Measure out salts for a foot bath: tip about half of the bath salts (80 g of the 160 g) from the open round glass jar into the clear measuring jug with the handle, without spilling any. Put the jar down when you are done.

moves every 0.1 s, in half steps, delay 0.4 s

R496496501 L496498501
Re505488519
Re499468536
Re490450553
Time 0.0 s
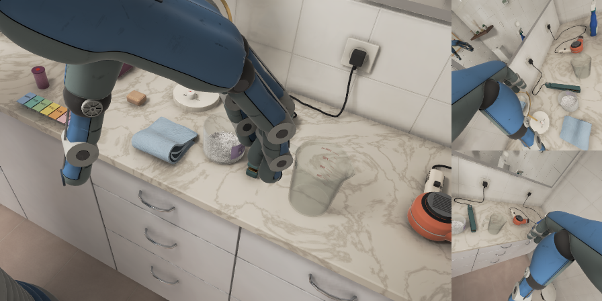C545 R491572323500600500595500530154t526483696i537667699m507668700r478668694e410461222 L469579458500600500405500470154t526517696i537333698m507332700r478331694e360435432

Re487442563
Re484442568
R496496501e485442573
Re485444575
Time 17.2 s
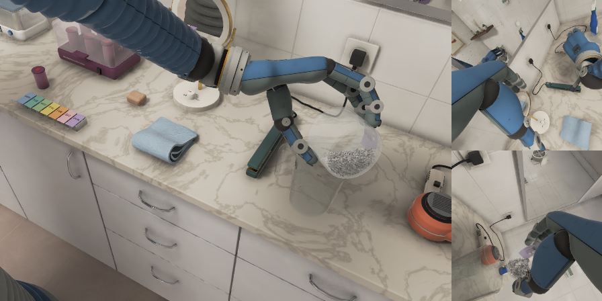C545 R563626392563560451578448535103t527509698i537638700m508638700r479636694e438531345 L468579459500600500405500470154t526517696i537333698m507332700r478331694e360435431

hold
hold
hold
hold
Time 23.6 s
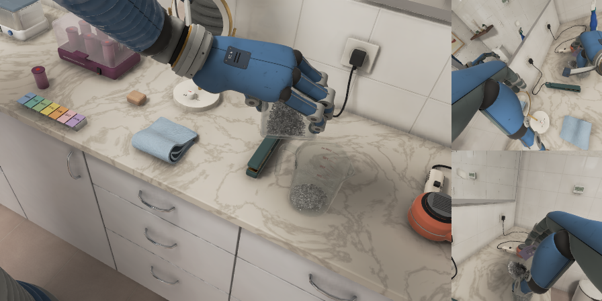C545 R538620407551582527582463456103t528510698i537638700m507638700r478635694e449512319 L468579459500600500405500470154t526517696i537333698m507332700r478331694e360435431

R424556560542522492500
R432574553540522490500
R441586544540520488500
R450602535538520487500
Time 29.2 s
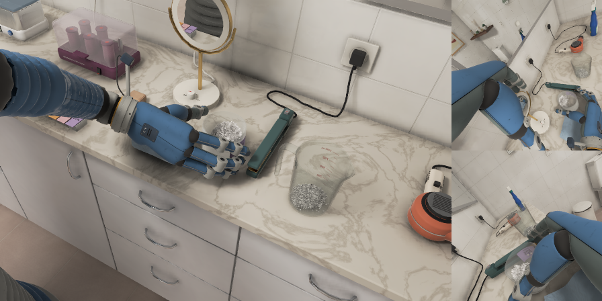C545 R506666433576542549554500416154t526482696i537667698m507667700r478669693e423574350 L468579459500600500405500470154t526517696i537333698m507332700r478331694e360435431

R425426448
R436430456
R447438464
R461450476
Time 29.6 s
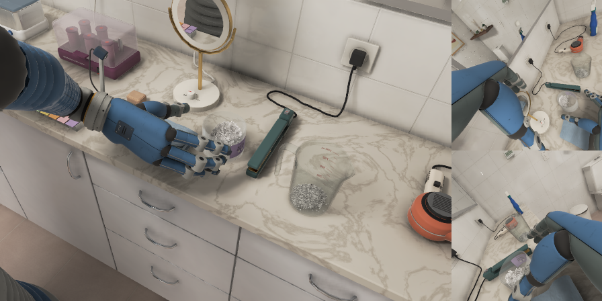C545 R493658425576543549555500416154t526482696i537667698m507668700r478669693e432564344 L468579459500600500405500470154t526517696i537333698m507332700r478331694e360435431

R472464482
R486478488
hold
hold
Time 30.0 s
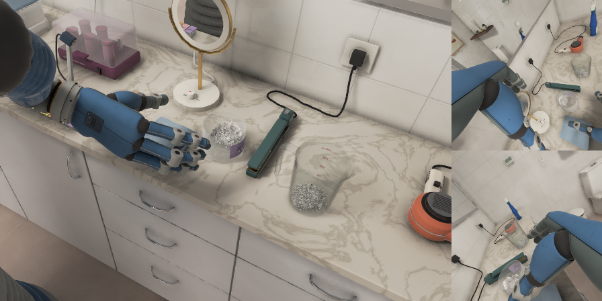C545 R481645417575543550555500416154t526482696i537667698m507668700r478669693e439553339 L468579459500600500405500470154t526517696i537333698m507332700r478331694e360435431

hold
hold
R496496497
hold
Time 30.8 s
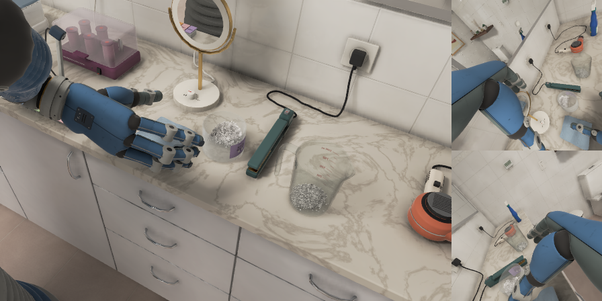C545 R480643416576542549554500416154t526482696i537667698m507668700r478669693e439552339 L468579459500600500405500470154t526517696i537333698m507332700r478331694e360435431

hold
hold
hold
hold
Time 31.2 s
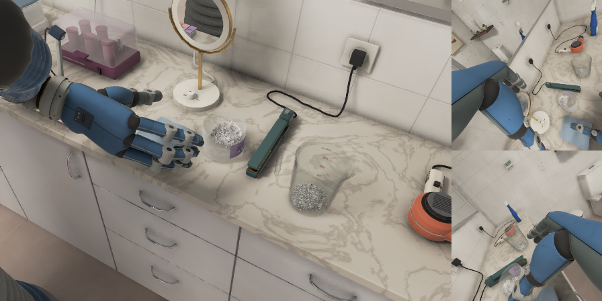C545 R480643416576542549554500416154t526482696i537667698m507668700r478669693e439552339 L468579459500600500405500470154t526517696i537333698m507332700r478331694e360435431

hold
hold
hold
hold
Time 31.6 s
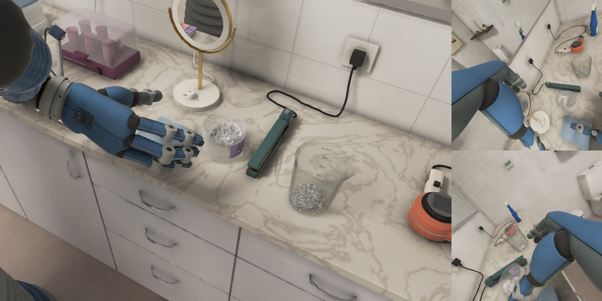C545 R479643416576542549554500416154t526482696i537667698m507668700r478669693e439552339 L468579459500600500405500470154t526517696i537333698m507332700r478331694e360435431

hold
hold
hold
hold
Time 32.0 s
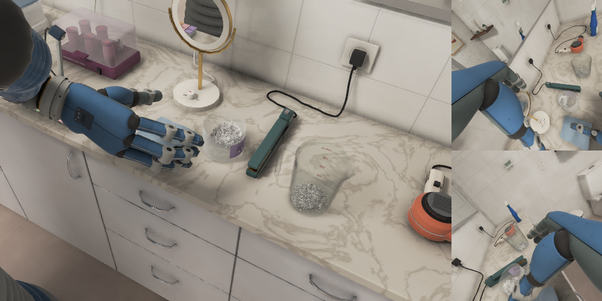C545 R480643416576542549554500416154t526482696i537667698m507668700r478669693e439552339 L468579459500600500405500470154t526517696i537333698m507332700r478331694e360435431

hold
hold
hold
hold
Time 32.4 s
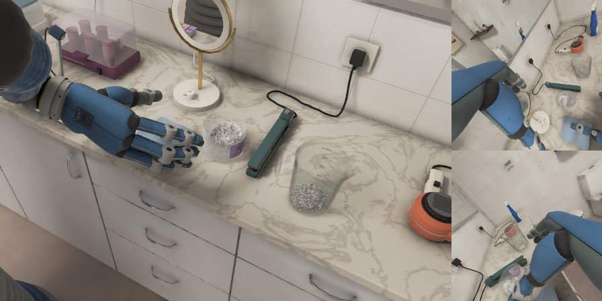C545 R480643416576542549554500416154t526482696i537667698m507668700r478669693e439552339 L468579459500600500405500470154t526517696i537333698m507332700r478331694e360435431

hold
hold
hold
hold
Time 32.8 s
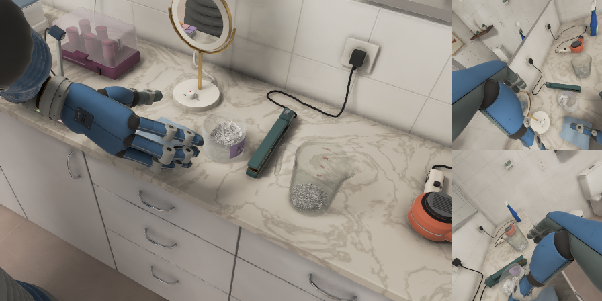C545 R480643416576542549554500416154t526482696i537667698m507668700r478669693e439552339 L468579459500600500405500470154t526517696i537333698m507332700r478331694e360435431

hold
hold
hold
hold
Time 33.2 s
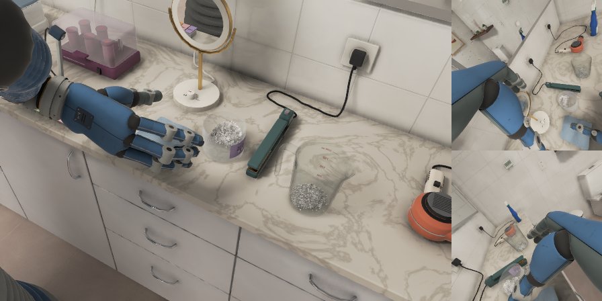C545 R480643416576542549554500416154t526482696i537667698m507668700r478669693e439552339 L468579459500600500405500470154t526517696i537333698m507332700r478331694e360435431

hold
hold
hold
hold
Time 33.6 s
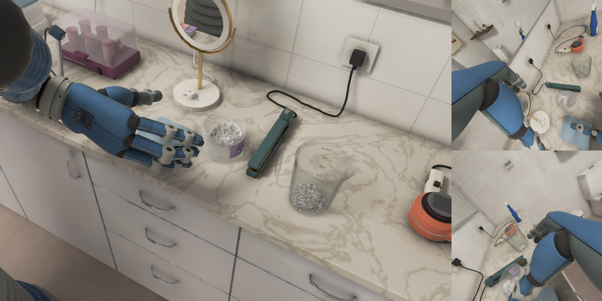C545 R480643416576542549554500416154t526482696i537667698m507668700r478669693e439552339 L468579459500600500405500470154t526517696i537333698m507332700r478331694e360435431

done
